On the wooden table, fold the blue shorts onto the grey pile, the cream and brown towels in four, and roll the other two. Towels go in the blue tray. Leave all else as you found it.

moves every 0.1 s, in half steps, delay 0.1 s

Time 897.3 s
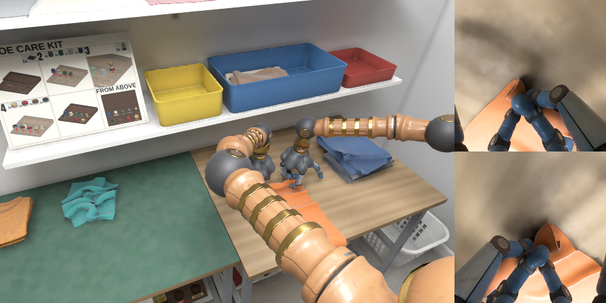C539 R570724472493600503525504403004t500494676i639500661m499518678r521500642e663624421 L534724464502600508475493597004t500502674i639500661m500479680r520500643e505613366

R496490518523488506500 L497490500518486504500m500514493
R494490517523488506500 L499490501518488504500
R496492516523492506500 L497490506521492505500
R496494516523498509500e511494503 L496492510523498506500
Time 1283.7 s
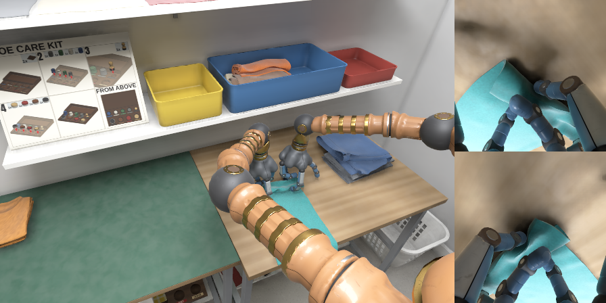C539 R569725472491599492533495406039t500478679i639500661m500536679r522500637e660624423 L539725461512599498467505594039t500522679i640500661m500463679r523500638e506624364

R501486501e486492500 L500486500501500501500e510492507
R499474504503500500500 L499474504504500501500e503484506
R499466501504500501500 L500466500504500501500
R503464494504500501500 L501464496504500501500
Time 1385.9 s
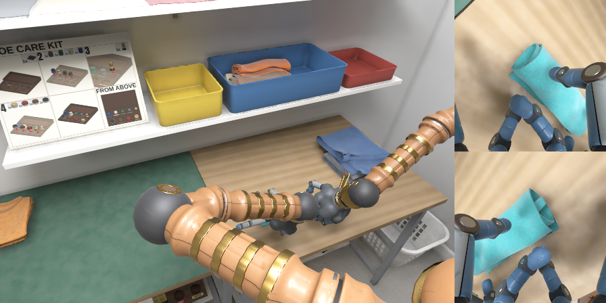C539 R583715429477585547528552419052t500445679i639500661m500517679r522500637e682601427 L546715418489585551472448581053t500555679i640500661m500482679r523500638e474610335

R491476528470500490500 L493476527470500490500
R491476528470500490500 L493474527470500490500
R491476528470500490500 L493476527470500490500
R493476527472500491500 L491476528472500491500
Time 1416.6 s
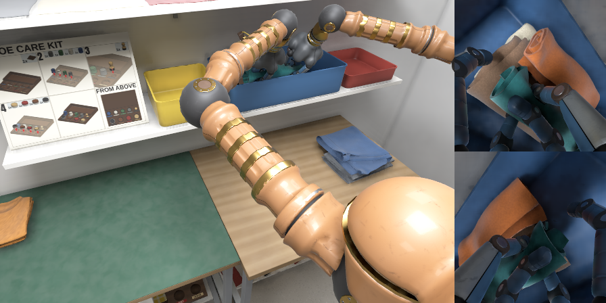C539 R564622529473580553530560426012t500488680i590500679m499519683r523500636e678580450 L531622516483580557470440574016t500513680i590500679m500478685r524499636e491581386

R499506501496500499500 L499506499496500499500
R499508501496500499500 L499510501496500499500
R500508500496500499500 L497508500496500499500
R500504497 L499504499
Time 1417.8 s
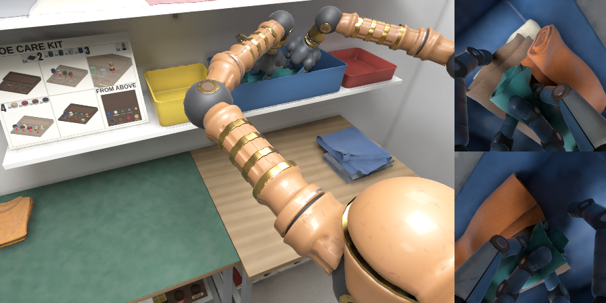C539 R563626531474583550532556423012t500488680i590500679m499519683r523500636e675582451 L530626517484583553469445577016t500513680i590500679m500478685r524499636e493583387

R500500497
hold
hold
R501502499497500500500 L501500499
R500506500e483504503
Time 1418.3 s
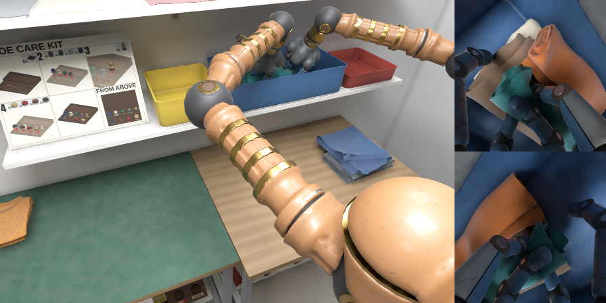C539 R563626531474583550532556423012t500488680i590500679m499519683r523500636e675582451 L530626517484583553469445577016t500513680i590500679m500478685r524499636e493583388

R499508501499500499500e486500500 L500500497
R499506501499500499500e484506501
hold
hold
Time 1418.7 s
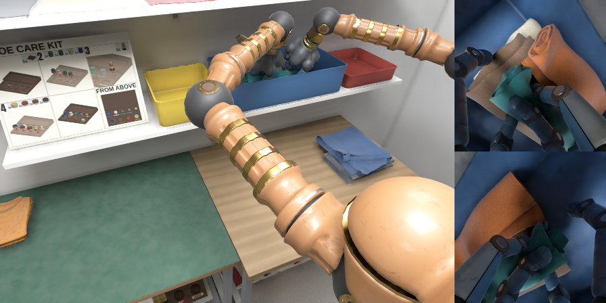C539 R563628531475584548532554422012t500488680i590500679m499519683r523500636e674582451 L530626517484583553469445577016t500513680i590500679m500478685r524499636e493583388

hold
hold
Lt500509500m500493501
hold
Lt500509500m500493501
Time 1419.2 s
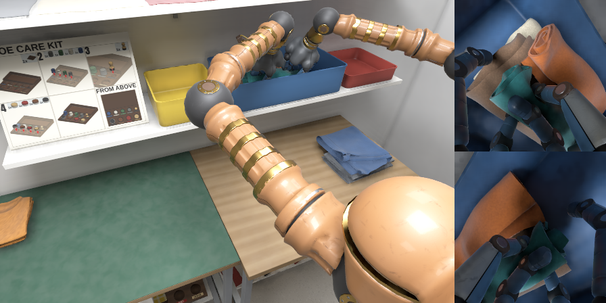C539 R563628531475584548532554422012t500488680i590500679m499519683r523500636e674582451 L530626517484583553469445577023t500518680i590500679m500475685r524500636e493583388

Lt500509498m500493500
Lt500509498m500493500
Lt500509498m500493500
Lt500513500m500493500
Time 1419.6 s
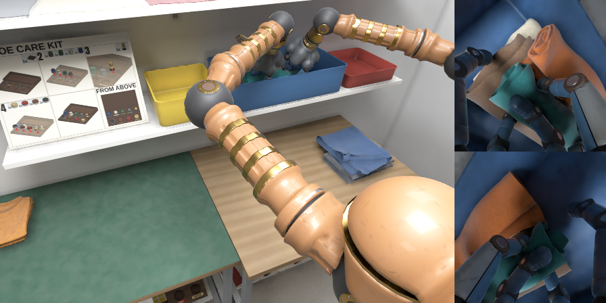C539 R563628531475584548532554422012t500488680i590500679m499519683r523500636e674582451 L530626517484583553469445577042t500530679i590500679m500468685r523500637e493583388

Lt500511501m500493500
Lm500493499
Lt500503500m500493499
Lm500495499
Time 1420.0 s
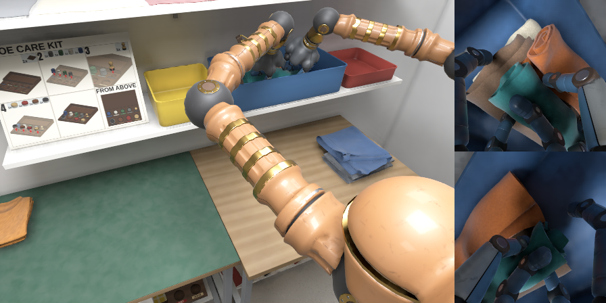C539 R563628531475584548532554422012t500488680i590500679m499519683r523500636e674582451 L530626517484583553469445577059t500541679i590500679m500463684r523500637e493583388

Lm500499498
Rt500498499m501501499 Lm500501498
Rt500491500m501507501 Lm500503498
Rt500491500m501507501 Lm500503498
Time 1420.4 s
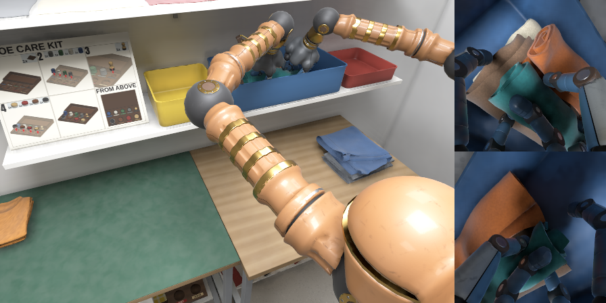C539 R563628531475584548532554422015t500486680i590500679m499521683r523500636e674582451 L530626517484583553469445577060t500542679i590500679m500463681r523500637e493583388

Rt500491499m501507500 Lm500502498
Rt500491498m500507500
Rt500491498m500507500
Rt500489499m500507500
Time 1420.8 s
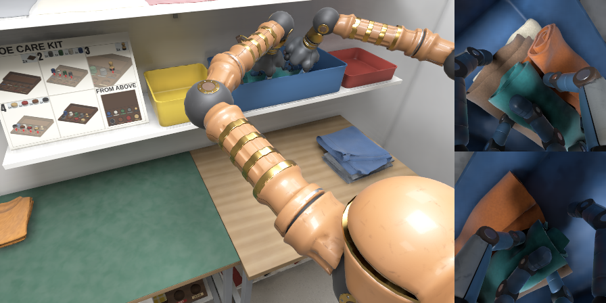C539 R563628531475584548532554422034t500474678i590500679m500528683r523500636e674582451 L530626517484583553469445577058t500542679i590500679m500465679r523500637e493583388

Rt500486501m500507500
Rm500507499
Rt500493501m500507499
Rm500505499
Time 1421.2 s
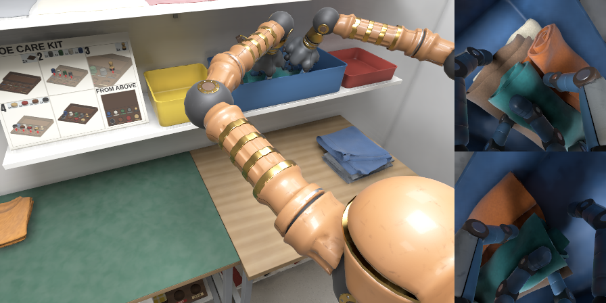C539 R563628531475584548532554422053t500459679i590500679m500532681r523500636e674582451 L530626517484583553469445577058t500542679i590500679m500465679r523500637e493583388

Rm500502499
Rm500501499
hold
R501496496 L500496497
R501494496 L500494497503500500500
R501492496501500501500 L501492496
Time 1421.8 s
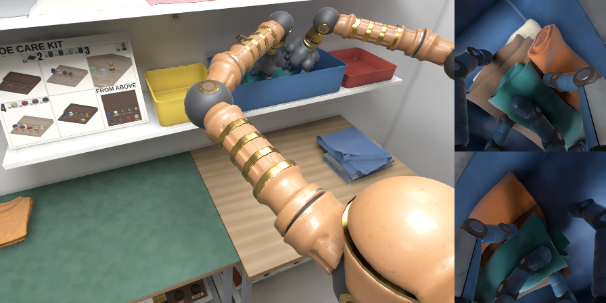C539 R563628531475584548532554422056t500458679i590500679m500533679r523500636e674582451 L530626517484583553469445577058t500542679i590500679m500465679r523500637e493583388

R501492496 L501492496501500501500
R500492497 L500494497501500501500
hold
R500498497
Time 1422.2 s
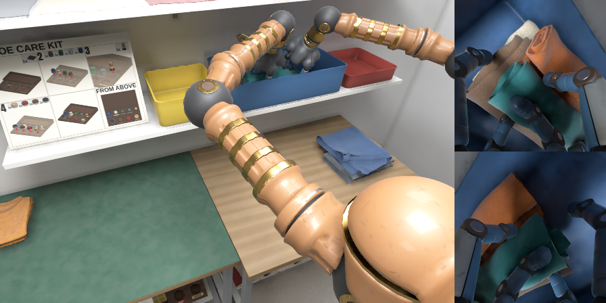C539 R563627531474584548532554422057t500458679i590500679m500534679r523500637e674582451 L530625517484582554469443577058t500542679i590500679m500465679r523500637e493582387

hold
Lm500497500
Lm500493499
Lm500493499
Lm500491500
Lm500490501
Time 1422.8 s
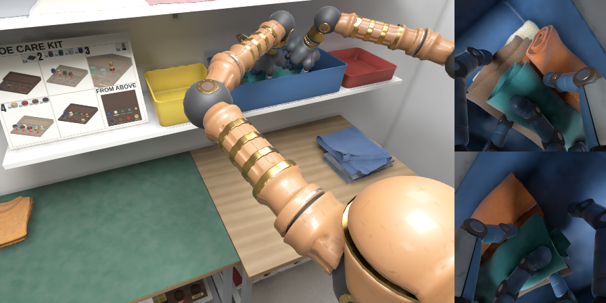C539 R563627531474584548532554422057t500458679i590500679m500534679r523500637e674582451 L530625517484582554469443577063t500542679i590500679m500460678r523500637e493582387

Lm500490501
Lm500490500
Lm501490500
Lm501490499
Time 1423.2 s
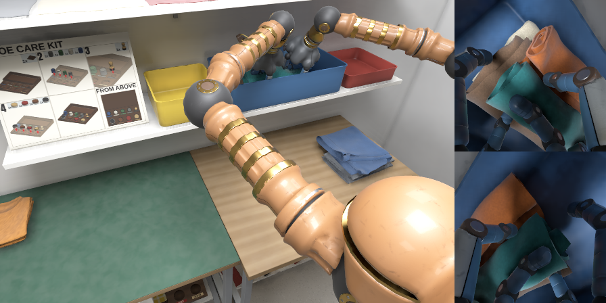C539 R563627531474584548532554422057t500458679i590500679m500534679r523500637e674582451 L530625517484582554469443577074t500542679i590500679m500449679r523500637e493582387

hold
Lm500498500
Lm499504501
Lm499508502
